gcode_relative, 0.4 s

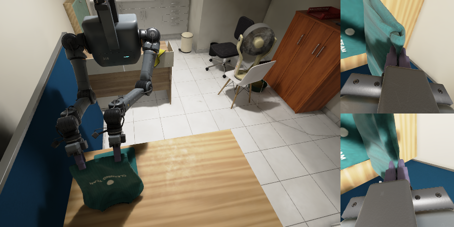R 740 -184 1096, 63 11 -77, 77 5 64, 7. L 729 -23 1095, 64 -5 -77, 77 4 64, 8. Base. Camera 1139 151 1838, -65 13 -75, 19 98 1

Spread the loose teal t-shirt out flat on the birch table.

T1 G91 G1 X10.2 Y0.0 Z36.6 A0.6 B2.4 C0.4 S0.0
T2 G91 G1 X11.0 Y1.2 Z36.7 A-0.5 B3.1 C-0.4 S0.4
